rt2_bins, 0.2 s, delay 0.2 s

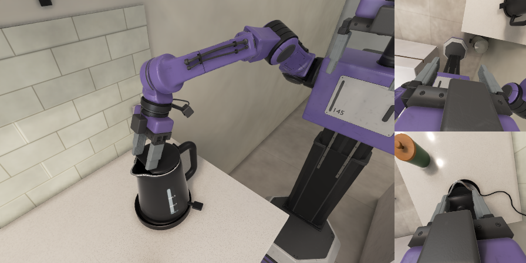R 718 -352 240, 38 -3 -93, -10 -99 0, 56. L 419 -29 460, 0 0 -100, 0 -100 0, 94. Camera 908 3 634, -57 -52 -63, -68 74 0

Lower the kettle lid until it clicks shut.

0 121 130 136 130 128 129 103 127 129 128 128 128 128 0
